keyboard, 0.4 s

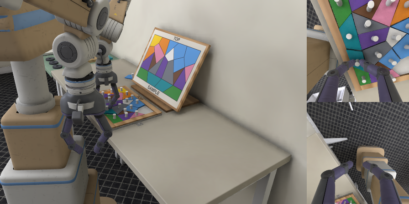R -142 373 496, 0 100 0, -100 0 -8, 23, tips 0 -20 146, 0 20 146. L -173 490 925, 1 100 0, 94 -1 33, 6, tips 0 10 146, 0 -12 147. Base. Camera 528, 1 45 89, 100 -2 0

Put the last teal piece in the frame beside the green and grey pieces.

L> d1 f4 w1 x6
